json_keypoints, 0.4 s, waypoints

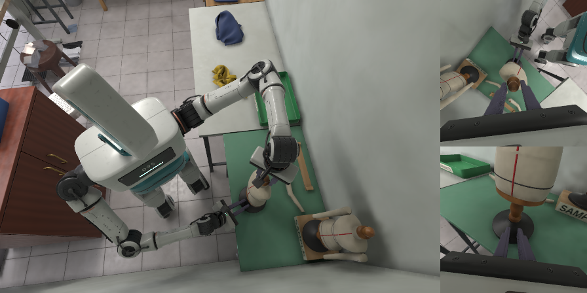R 414 254 831, 4 81 -58, 100 -5 0, 20. L 414 308 1198, 0 0 -100, -93 -38 0, 38. Base. Camera 498 75 1950, -33 21 -92, 58 81 -2
{"right": {"points": [408.5, 156.6, 900.5, 393.8, 255.1, 830.7, 433.3, 253.0, 830.6]}, "left": {"points": [414.0, 307.5, 1318.2, 387.4, 296.6, 1198.1, 441.4, 318.6, 1198.3]}, "base": [0.0, 0.0, 0.000]}

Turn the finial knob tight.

{"right": {"points": [408.7, 157.8, 895.3, 394.1, 255.7, 824.6, 433.7, 253.5, 824.5]}, "left": {"points": [414.1, 307.9, 1317.9, 406.8, 280.1, 1197.8, 423.0, 336.2, 1198.1]}, "base": [0.0, 0.1, 0.000]}
